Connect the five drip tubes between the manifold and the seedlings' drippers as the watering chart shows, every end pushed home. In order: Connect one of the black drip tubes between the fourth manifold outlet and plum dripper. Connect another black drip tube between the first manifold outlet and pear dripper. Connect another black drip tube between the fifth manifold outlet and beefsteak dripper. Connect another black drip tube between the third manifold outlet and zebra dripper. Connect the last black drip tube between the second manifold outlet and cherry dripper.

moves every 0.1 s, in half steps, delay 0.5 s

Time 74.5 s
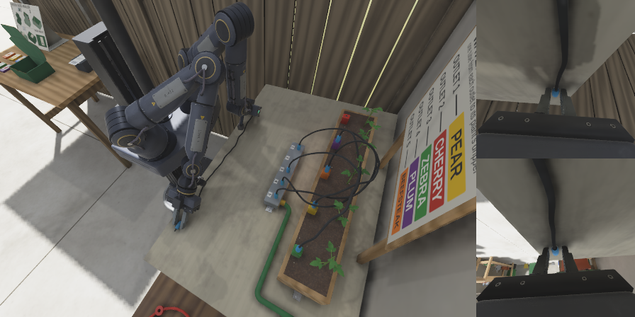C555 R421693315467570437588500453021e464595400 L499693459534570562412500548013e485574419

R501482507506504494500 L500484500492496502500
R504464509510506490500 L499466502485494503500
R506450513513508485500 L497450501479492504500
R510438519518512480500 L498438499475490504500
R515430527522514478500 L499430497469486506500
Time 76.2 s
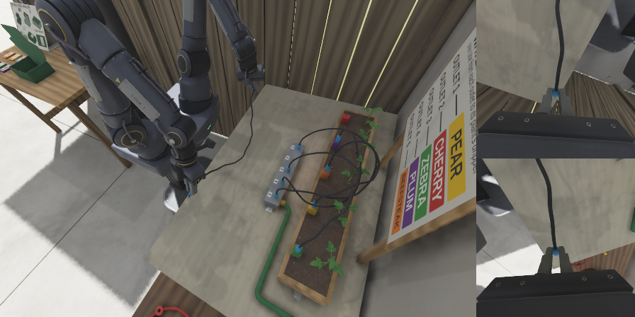C555 R446657334493597478570490430013e403542372 L500658457514597518403510520013e452546489

R601440537522514478500e524504498 L575442457470486504500
R599444536522514478500e528506500 L583444451470486504500
R602446535521514475500e530508501 L591446448469484503500
R601452537519516474500 L591452448469484503500
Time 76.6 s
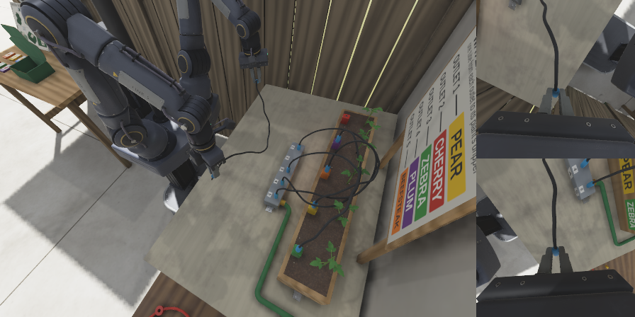C555 R467644341506600493561490421013e403542371 L504645454509600498401509508013e445547496

R603462538520516472500 L594464448467484502500
R606472540521516471500 L596472444465484501500
R608482541520516470500 L599482443463484500500
R604488540520516470500 L599488443464484498500
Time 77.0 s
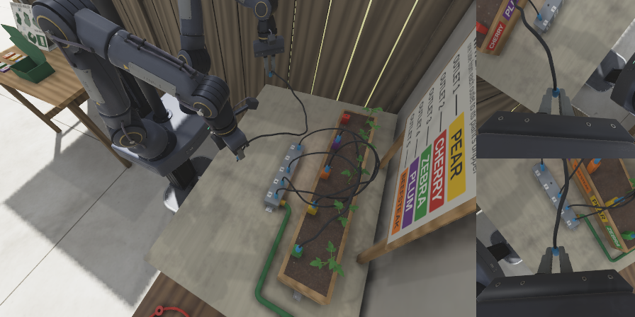C555 R489632349522597506551494414013e409544371 L520633444507597478400506496013e453546489

R588494539519516471500 L601494444467484497500
R573498537516514472500e531514502 L601498444469486498500
R556502532512510479500 L600500442476490498500
R535510524507506483500 L599504443483492497500
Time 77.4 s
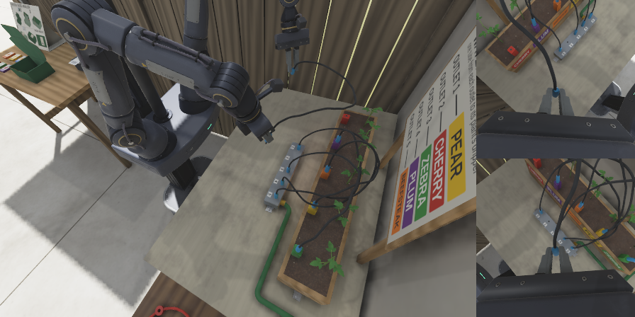C555 R511625357542589516540498408013e418546371 L541626433509589456401502483013e467547479

R516528516504504489500 L595512446490496497500
R503548511501502494500 L582524452495498497500
R499572511499500497500 L566536461498498496500e559558460
R495592513498500496500 L549544470498498496500
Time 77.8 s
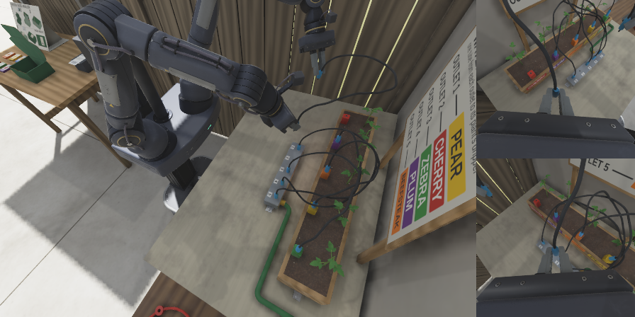C555 R529624365560577521530503405013e424549371 L562626422514577438403497474012e483555472

R494604515 L528550484498498496500
R495604518498500496500 L508550493498500496500
R495602518 L499550497500500496500
R494600515499500497500 L497546498499500497500
